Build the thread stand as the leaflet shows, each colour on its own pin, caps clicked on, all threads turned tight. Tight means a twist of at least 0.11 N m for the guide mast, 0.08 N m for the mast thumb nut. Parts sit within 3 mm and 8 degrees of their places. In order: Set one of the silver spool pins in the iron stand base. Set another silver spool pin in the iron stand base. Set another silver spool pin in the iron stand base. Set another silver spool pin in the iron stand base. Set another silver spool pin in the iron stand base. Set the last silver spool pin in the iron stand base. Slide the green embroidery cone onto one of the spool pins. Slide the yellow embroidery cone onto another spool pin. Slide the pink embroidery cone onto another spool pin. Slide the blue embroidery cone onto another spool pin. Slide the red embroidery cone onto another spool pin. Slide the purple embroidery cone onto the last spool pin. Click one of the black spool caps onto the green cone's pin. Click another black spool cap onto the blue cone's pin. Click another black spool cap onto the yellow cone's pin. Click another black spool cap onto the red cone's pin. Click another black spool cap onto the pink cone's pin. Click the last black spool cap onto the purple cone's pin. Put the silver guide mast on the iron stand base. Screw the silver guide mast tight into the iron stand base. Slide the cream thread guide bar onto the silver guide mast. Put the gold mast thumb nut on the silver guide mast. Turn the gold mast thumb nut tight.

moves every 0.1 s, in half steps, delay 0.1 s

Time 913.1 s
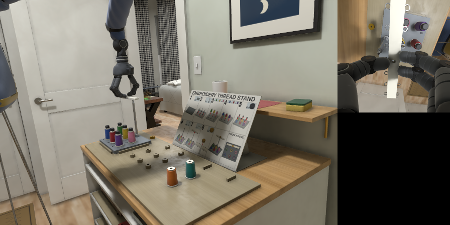C513 R441539552500600500424500435014t500481659i515518661m485518660e476412459

R507500506
R507498506
R507498506
R509498505
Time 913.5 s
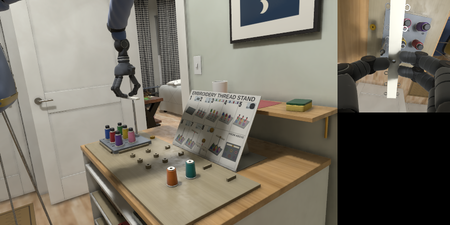C513 R443539553500600500424500435014t500481659i515518661m485518660e476412459

R509498505
R507498506
R507500506
R507500506
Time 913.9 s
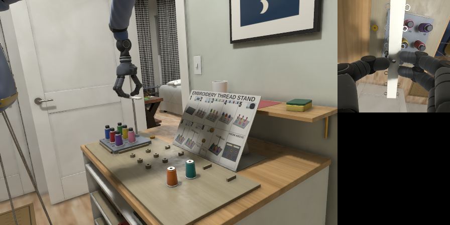C513 R445539554500600500424500435014t500481659i515518661m485518660e476413459

R509498505
R509498505
R509498505
R507500506
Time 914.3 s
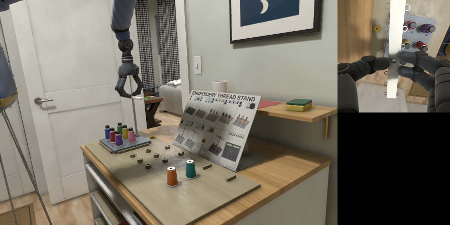C513 R447540555500600500424500435014t500481659i515518661m485518660e476413459

R501504504
R499508503t500507495i500494497
R496510501
R496510501
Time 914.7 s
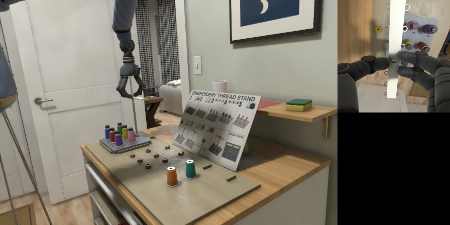C513 R449541556500600500424500435014t500481659i515518661m485518660e476414460

R496510500
R498508501
R498508501
R496510501
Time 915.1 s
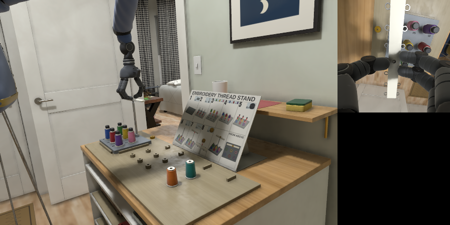C513 R449543556500600500424500435014t500481658i515518661m485518660e476416460

R496510501
R498510501
R498508501
R496508501e500504504
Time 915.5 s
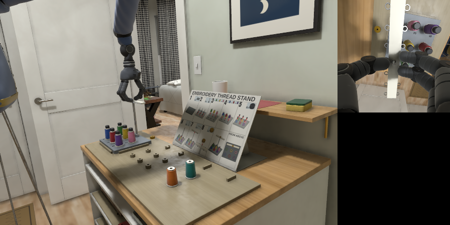C513 R449546556500600500424500435015t500481658i515518661m485518660e476417460

R496498501e502506499
Re503508497
hold
hold
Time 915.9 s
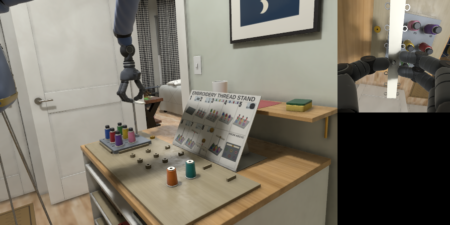C513 R449546556500600500424500435015t500481658i515518660m485518660e476418460

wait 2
Rt500505497i500496498m500497499
Rt500501500i500499500m500499500
Rt500499500i500501500m500501500
Rt500497500i500503500m500503500
Rt500496500i500504500m500504500
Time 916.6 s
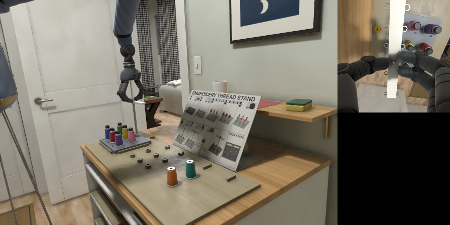C513 R449546556500600500424500435015t500481658i515518660m485518660e476418460

Rt500492500i500508500m500508500
Rt500490501i500509500m500509500
hold
hold
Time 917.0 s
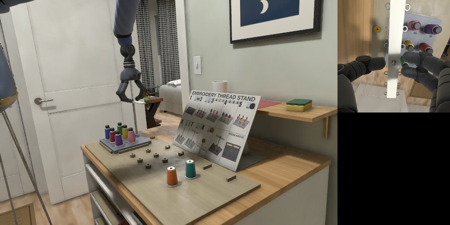C513 R449546556500600500424500435032t500472659i515527660m485527660e476418460

Rt500498500
hold
hold
R498490501
R498470501
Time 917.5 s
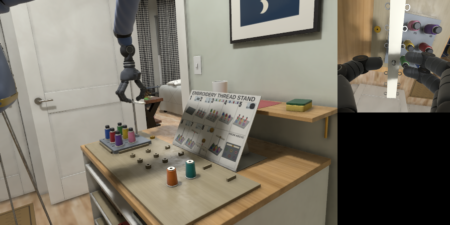C513 R449546556500600500424500435038t500468659i515529660m485529660e476418460

R498450501500494500500
R507442502500476500500
R517450504500458500500
R530466505500448500500
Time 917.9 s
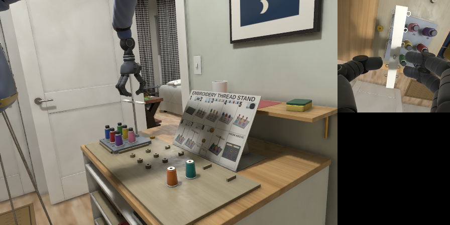C513 R450537556500600500432500427038t500468659i515529660m485529660e476412459

R537484507500444500500e492474501
R540494508500442500500e491476504
R537496507500442500500
R535500506500442500500
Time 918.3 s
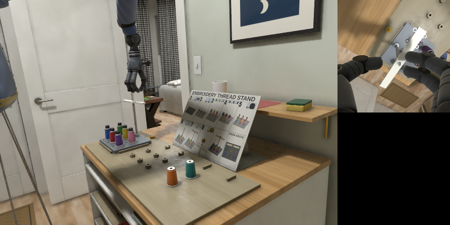C513 R458534557500600500466500406038t500468659i515529660m485529660e474405458

R535502506500442500500
R535510506502444499500
R533520506502444499500
R526532505500442500500
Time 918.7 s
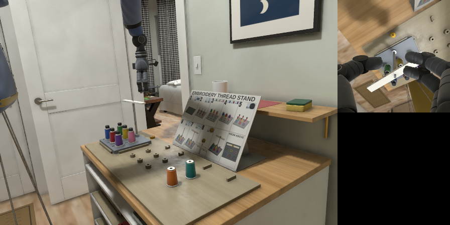C513 R466536558500600500508500400038t500468659i515529660m485529660e472403459

R516550502500450500500e496514523
R507576502502470499500
R500598500
R497610499
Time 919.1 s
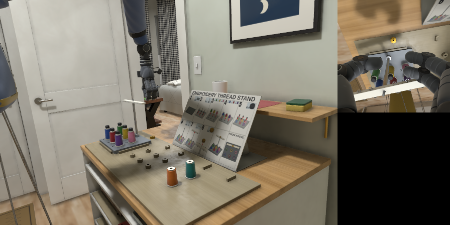C513 R469549559500600500536500407038t500468659i515529660m485529660e472406463

R498610501
R497612499
R494610500
R494606500e500580528
